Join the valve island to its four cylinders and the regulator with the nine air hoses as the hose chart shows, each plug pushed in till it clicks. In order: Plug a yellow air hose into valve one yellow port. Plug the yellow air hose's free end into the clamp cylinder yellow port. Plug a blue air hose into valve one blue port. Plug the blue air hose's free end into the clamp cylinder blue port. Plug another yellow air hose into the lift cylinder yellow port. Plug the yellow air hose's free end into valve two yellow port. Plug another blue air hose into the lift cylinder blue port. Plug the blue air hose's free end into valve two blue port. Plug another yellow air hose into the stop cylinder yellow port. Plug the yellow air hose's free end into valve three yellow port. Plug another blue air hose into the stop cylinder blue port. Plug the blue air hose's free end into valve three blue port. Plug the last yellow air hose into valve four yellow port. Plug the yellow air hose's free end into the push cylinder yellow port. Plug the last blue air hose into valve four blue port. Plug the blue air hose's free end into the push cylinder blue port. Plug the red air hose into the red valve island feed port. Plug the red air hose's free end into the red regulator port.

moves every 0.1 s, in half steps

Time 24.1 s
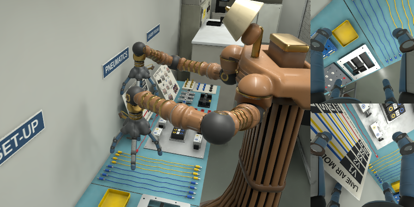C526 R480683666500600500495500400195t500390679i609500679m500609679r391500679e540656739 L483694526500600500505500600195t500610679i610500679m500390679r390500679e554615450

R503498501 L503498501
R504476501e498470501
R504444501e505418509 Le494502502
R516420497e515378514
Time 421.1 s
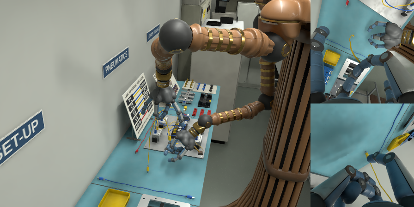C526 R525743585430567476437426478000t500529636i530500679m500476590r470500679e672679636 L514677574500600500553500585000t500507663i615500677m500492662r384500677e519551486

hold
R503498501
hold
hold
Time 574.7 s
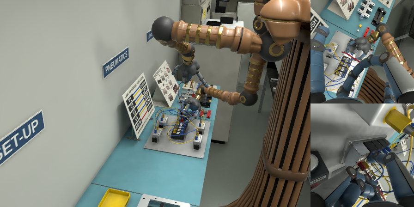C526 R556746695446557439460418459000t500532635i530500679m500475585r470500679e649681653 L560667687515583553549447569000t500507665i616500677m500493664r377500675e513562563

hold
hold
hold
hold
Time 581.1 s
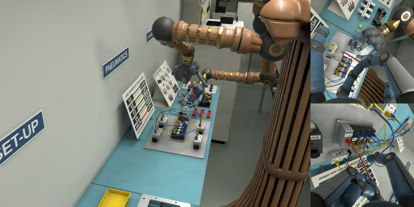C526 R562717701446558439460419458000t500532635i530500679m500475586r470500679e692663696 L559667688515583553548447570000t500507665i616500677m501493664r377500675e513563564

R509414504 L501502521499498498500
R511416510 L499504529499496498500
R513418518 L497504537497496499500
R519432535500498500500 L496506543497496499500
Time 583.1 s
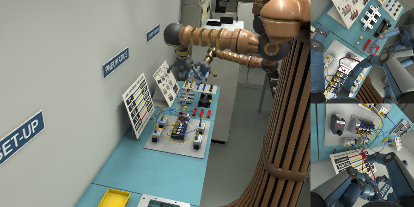C526 R575689732448561441460421453000t500532634i530500679m500475586r470500679e698648714 L556674723514587548536451579000t500507665i616500677m501493664r377500675e527575593

hold
hold
hold
hold
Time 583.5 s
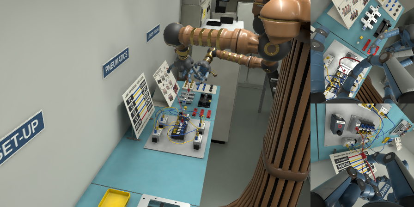C526 R575689732448561441460421453000t500532635i530500679m500475586r470500679e698648714 L556673723514587548536451579000t500507665i616500677m501493664r377500675e527574593

hold
hold
hold
hold
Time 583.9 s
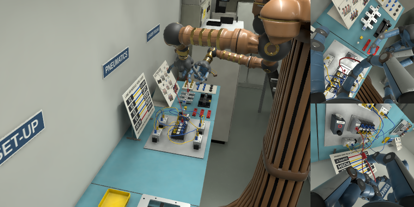C526 R575689732448561441460421453000t500532634i530500679m500475586r470500679e698648714 L556673723514587548536451579000t500507665i616500677m501493664r377500675e527574593

hold
hold
hold
hold
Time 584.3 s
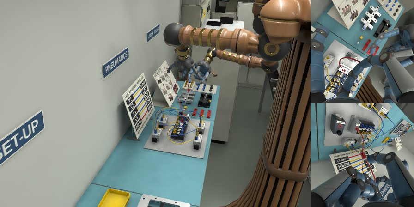C526 R575689732448561441460421453000t500532635i530500679m500475586r470500679e698648714 L556673723514587548536451579000t500507665i616500677m501493664r377500675e527574593

hold
hold
hold
hold
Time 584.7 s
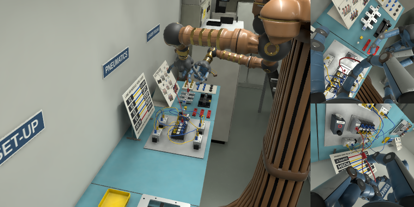C526 R575689732448561441460421453000t500532634i530500679m500475586r470500679e698648714 L556673723514587548536451579000t500507665i616500677m501493664r377500675e527574593

hold
hold
hold
hold
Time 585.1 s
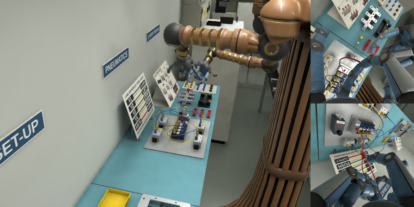C526 R575689732448561441460421453000t500532635i530500679m500475586r470500679e698648714 L556673723514587548536451579000t500507665i616500677m501493664r377500675e527574593

hold
hold
R492506486497500495500
R480514475494500487500
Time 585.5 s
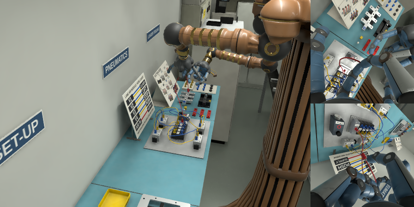C526 R574690730450562439458421455000t500532635i530500679m500475585r470500679e697648714 L556673723514587548536451579000t500507665i616500677m501493664r377500675e527574593

R474520469493500485500
R473520467493500485500
R474518469495500489500
R478514472497500492500
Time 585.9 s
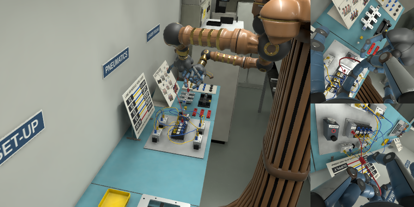C526 R567695724456564436450424458000t500532634i530500679m500475586r470500679e691648718 L555674723514587548536451579000t500507665i616500677m501493664r377500675e527574593

R483510473
R485508476
R492504484
hold
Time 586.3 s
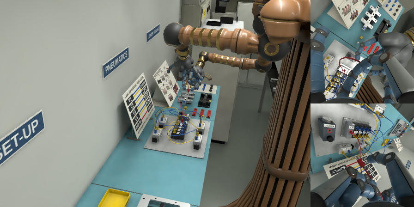C526 R565697721457564436449424459000t500532635i530500679m500475585r470500679e688650718 L556673723514587548536451579000t500507665i616500677m501493664r377500675e527574593

hold
hold
hold
hold
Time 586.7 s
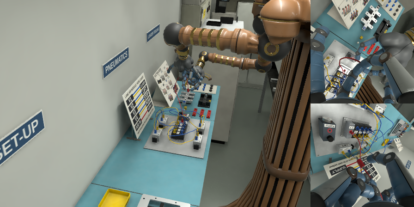C526 R565697721457564436449424459000t500532634i530500679m500475586r470500679e689650717 L556673723514587548536451579000t500507665i616500677m501493664r377500675e527574593

hold
hold
hold
hold
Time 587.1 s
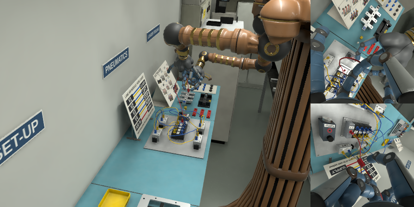C526 R565697721457564436449424459000t500532635i530500679m500475585r470500679e689650717 L556673723514587548536451579000t500507665i616500677m501493664r377500675e527574593

hold
hold
hold
hold
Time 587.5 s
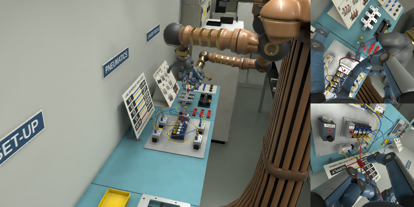C526 R565697721457564436449424459000t500532634i530500679m500475586r470500679e689650717 L556673723514587548536451579000t500507665i616500677m501493664r377500675e527574593

hold
hold
hold
hold
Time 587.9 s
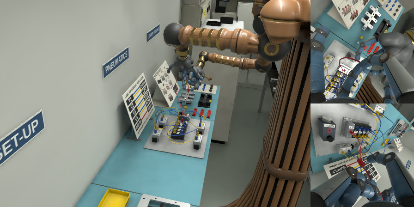C526 R565697721457564436449424459000t500532635i530500679m500475585r470500679e689650717 L556673723514587548536451579000t500507665i616500677m501493664r377500675e527574593

hold
hold
hold
hold
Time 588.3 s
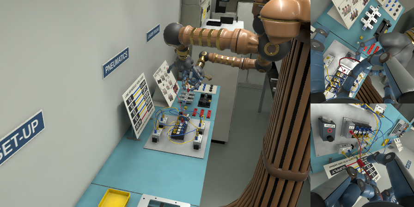C526 R565697721457564436449424459000t500532634i530500679m500475586r470500679e689650717 L556673723514587548536451579000t500507665i616500677m501493664r377500675e527574593

hold
hold
Ri495500500r505500500
Ri492500500r508500500
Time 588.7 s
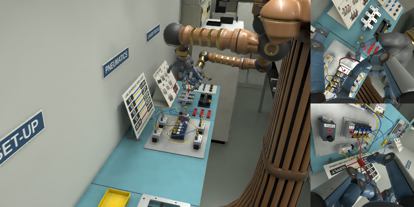C526 R565697721457564436449424459000t500532634i528500679m500475586r473500679e689650717 L556673723514587548536451579000t500507665i616500677m501493664r377500675e527574593

Ri492500500r508500500
Ri492500500r508500500
Ri492500500r508500500
Ri492500499r509500499
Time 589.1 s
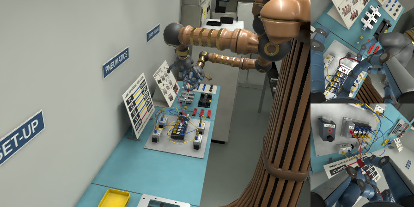C526 R565697721457564436449424459000t500532635i518500679m500475585r482500679e689650717 L556673723514587548536451579000t500507665i616500677m501493664r377500675e527574593

Ri490500497r511500497
Ri489500496r512500495
Ri489499496r513500494
Ri488498496r513500494
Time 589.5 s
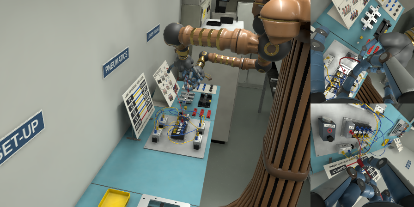C526 R565697721457564436449424459000t500532634i516501680m500475586r488500678e689650717 L556673723514587548536451579000t500507665i616500677m501493664r377500675e527574593

Ri487498494
Ri486498493
hold
hold
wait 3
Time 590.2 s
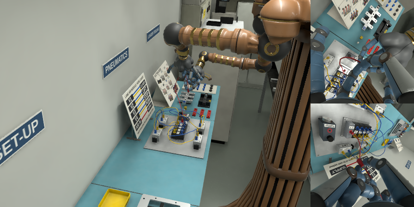C526 R565697721457564436449424459000t500532634i516500681m500475586r488499679e689650717 L556673723514587548536451579000t500507665i616500677m501493664r377500675e527574593

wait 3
Ri492500497r509501495
Ri482500490r517501489
hold
Rr516501490
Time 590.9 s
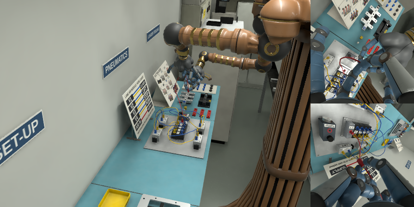C526 R565697721457564436449424459000t500532635i516501681m500475585r489499678e689650717 L556673723514587548536451579000t500507665i616500677m501493664r377500675e527574593

hold
Ri482498489
hold
hold
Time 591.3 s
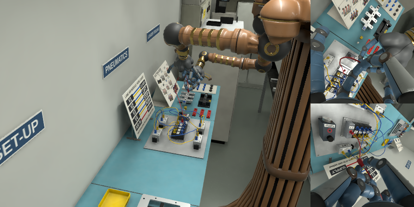C526 R565697721457564436449424459000t500532634i516501681m500475586r489499678e689650717 L556673723514587548536451579000t500507665i616500677m501493664r377500675e527574593

hold
R501498497503508501500 L499500498501502502500
R502498499504516502500 L497502499502506503500
R503498498505520504500 L496504500501508506500
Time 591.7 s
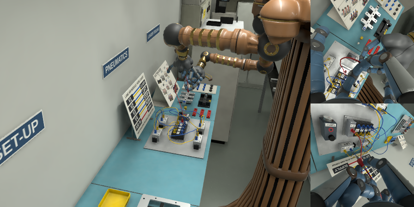C526 R564697721451564441447425461000t500532635i516501681m500475585r489499678e691651715 L555674724514587548539451578000t500507665i616500677m501493664r377500675e527575593

R503498498504524507500 L493506500501510506500
R504506500507528507500 L493514500501510506500
R503520501507528507500e530524442 L491528501501510506500
R500550500504522507500 L494558501502508503500
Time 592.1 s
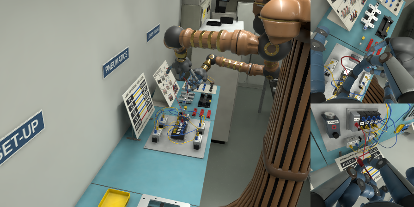C526 R564700722437564455444423469000t500532634i516501681m500475586r489499678e698656702 L553679724513587548547452574000t500507665i616500677m501493664r377500675e528578594

R499578498502514503500 L494584499502504503500
R498592497 L498596497501502502500
R497592495 L500592496
R500584496 L499586494
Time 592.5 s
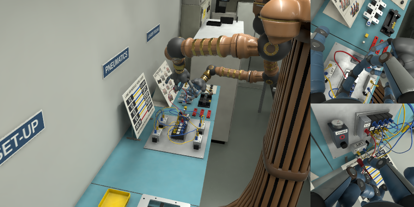C526 R563720722435563457444422471000t500532635i516501681m500475585r489499678e696662694 L551700724514587548548452573000t500507665i616500677m501493664r377500675e531592596

R501574494 L501576494
R501562494 L503564493
R501554494e483508499 L503552493
R501542497 L500540496
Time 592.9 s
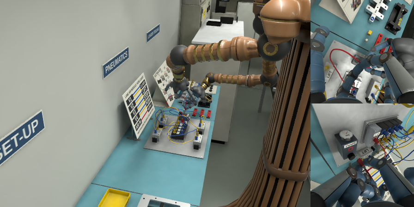C526 R563734722435563457444423471000t500532634i516501681m500475586r489499678e692665692 L551713724514587548548452573000t500507665i616500677m501493664r377500675e536602598

R501532497 L500532496
R501516497 L501516497
L502504496
hold
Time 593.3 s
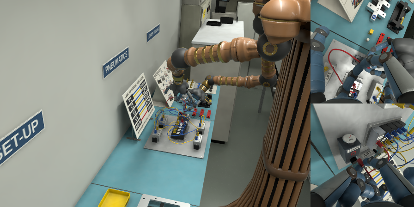C526 R563738722435563458444423471000t500532634i516501681m500475585r489499678e690665692 L551717724514587548548452573000t500507665i616500677m501493664r377500675e537605598

hold
hold
L502498496
R502500499 L502500496
R503506498501500502500 L502504496
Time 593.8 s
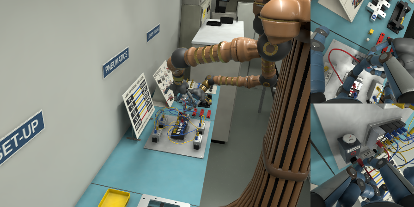C526 R563738722435563458444423471000t500532634i516501681m500475585r489499678e690665692 L551717724514587548548452573000t500507665i616500677m501493664r377500675e537605598

R503508498 L502508496
R503506498501502502500 L503508498
R502506499 L501506497
R501506497 L502504496
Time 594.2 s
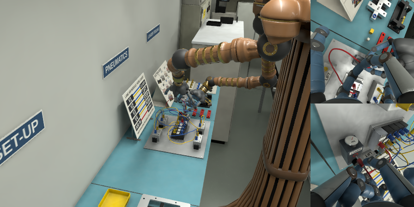C526 R563740722434563459444422471000t500532634i516501681m500475585r489499678e690666690 L551719724514587548548452573000t500507665i616500677m501493664r377500675e538607598

R501504497 L502506496
R502504496 L502506496
R502506496 L502506496
R501510497 L503508498
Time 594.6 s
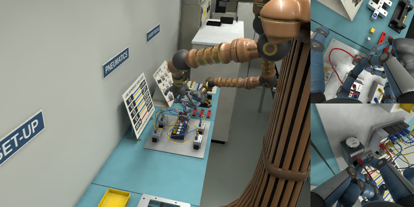C526 R563741722434563459444422471000t500532634i516501681m500475585r489499678e689666690 L551721724514587548548452573000t500507665i616500677m501493664r377500675e539608598

R502512499 L503510498
R503512498 L502508496
R503514498 L501504497
R502516499
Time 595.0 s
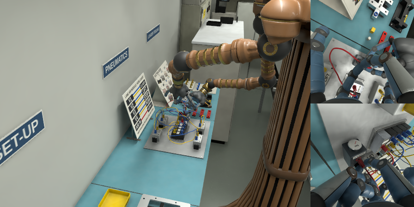C526 R563744722434563458445422471000t500532634i516504680m500475585r490502678e688667690 L551723724514587548548452573000t500507665i616500677m501493664r377500675e540610599

R501516497
R502514496
R501510497
hold
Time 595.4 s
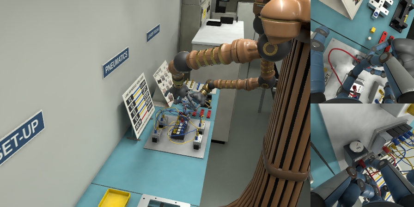C526 R563745722434562458445422471000t500532635i516506680m500475585r490504677e687667690 L551723724514587548548452573000t500507665i616500677m501493664r377500675e540610599

hold
Ri505499500r493500501
Ri508500501r492500501
Ri508500500r492499501
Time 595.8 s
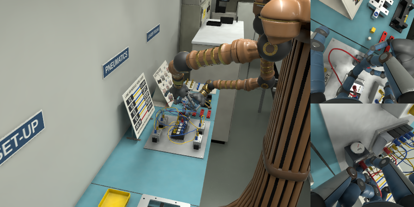C526 R563747722434563458444422471000t500532634i521506681m500475585r485504677e687668690 L551723724514587548548452573000t500507665i616500677m501493664r377500675e540610599

Ri508500500m500501515r492499500 L502498496
Ri507498500r492498500
Ri504498500r492498500
R503498498i501498500r492498500
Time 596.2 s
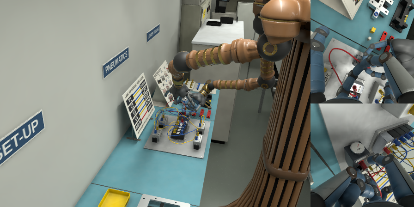C526 R563746722434563459444422471000t500532635i528504680m500475585r476501677e687668690 L551723724513587548548452573000t500507665i616500677m501493664r377500675e540610599

Ri500498500r491499501
Ri501497499r494499501
Rr498500502
Rr499499502
Rr499498503
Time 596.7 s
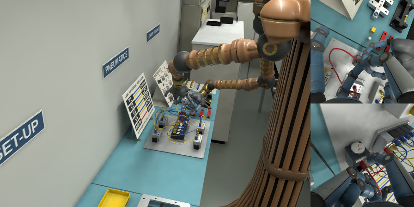C526 R563746722434563459444422471000t500532634i529501679m500475585r470501678e687667690 L551723724514587548548452573000t500507665i616500677m501493664r377500675e540610599

R503496498
R511488503r499497502
R522480510r498496500
R531470516r500499499
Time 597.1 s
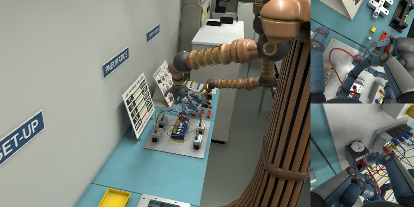C526 R566744724434563459444423470000t500532634i529501679m500475585r469498681e689667690 L551723724514587548548452573000t500507665i616500677m501493664r377500675e540610599

R535464518i501499500r501501499
R536466520r501502499
R533468519
R527472514
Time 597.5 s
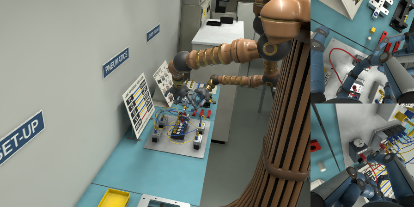C526 R573737728434563459444423470000t500532634i530500679m500475585r470499679e695664691 L551723724514587548548452573000t500507665i616500677m501493664r377500675e540610599

R521478511
R512488504
hold
hold
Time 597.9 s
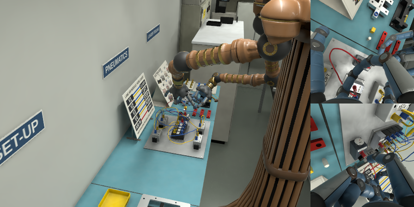C526 R576735730434563459444422470000t500532634i530500679m500475585r470500679e697663691 L551723724514587548548452573000t500507665i616500677m501493664r377500675e540610599

hold
Lt500509501m499487509
Lt500517506m499484509
Lt500535519m499484509
Lt500535517m500486506
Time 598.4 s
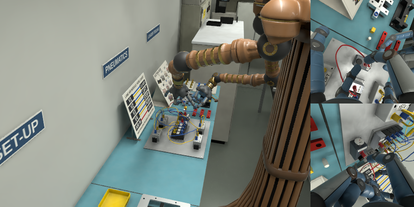C526 R576735730434563459444422471000t500532634i530500679m500475585r470500679e697663691 L551723724514587548548452573027t500526674i616500677m500480672r377500675e540610599

Lt500538512m500486505
Lt500540505m500487504
Lt500540501m500487503
Lt500536495m500487502
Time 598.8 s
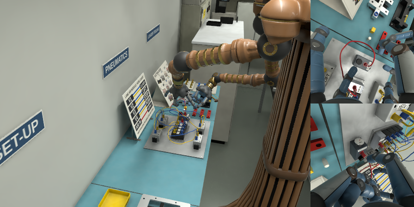C526 R576735730434563459444422471000t500532634i530500679m500475585r470500679e697663691 L551723724514587548548452573095t500579687i616500677m500465677r377500675e540610599

Lt500531491m500487501
Lt500526491m500487501
Lm500489501
Lt500510497
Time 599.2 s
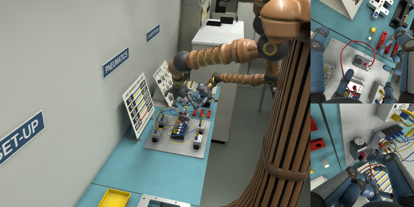C526 R576735730434563459444422471000t500532634i530500679m500475585r470500679e697663691 L551723724514587548548452573147t500615676i616500677m500449679r377500675e540610599

Ri508500499r492500499 Lt500507498
Ri510500500r491500500 Lt500504499
Ri519500505r481500505 Lt500499500
Ri519500505r481500505 Lt500497501
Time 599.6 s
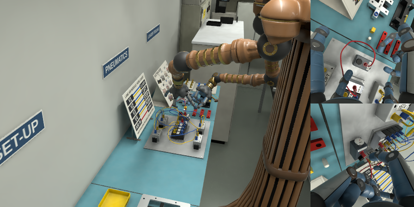C526 R576735730434563459444422471000t500532634i541500681m500475585r460500680e697663691 L551723724514587548548452573155t500621675i616500677m500446679r377500675e540610599

Ri520500504r480500504 Lt500496501
Ri520500502r480500502 Lt500497501
Ri520500501r480500501 Lt500498500
Ri520500500r480500500
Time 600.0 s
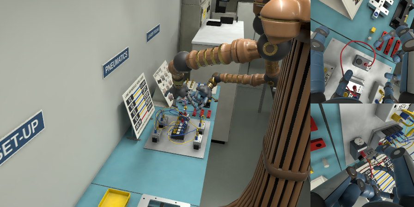C526 R576735730434563459444422471000t500532634i567500685m500475585r434500685e697663691 L551723724514587548548452573151t500616676i616500677m500446679r377500675e540610599

Ri520500499r480500499
Ri518500498r480500498
Ri516500497r483500497
Ri514500496r485500496
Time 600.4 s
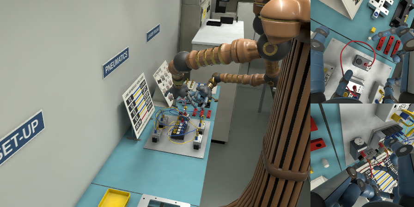C526 R576735730434563459444422471000t500532634i590500683m500475585r410500683e697663691 L551723724514587548548452573151t500616676i616500677m500446679r377500675e540610599

Ri513500496r488500496
R504494500 L502492496
R516482507e508490514 L502470496
R531468516 L501446497
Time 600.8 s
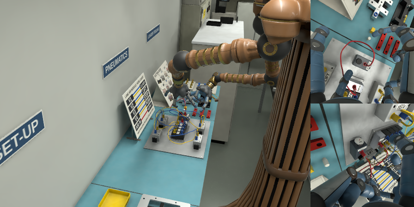C526 R577733731434563459444422470000t500532634i602500680m500475585r398500679e698662692 L551721724514587548548452573151t500616676i616500677m500446679r377500675e539608598

R546456525 L501422497
R554448530 L502408496e473436498
R561444533 L503398498
R561438533 L502394499
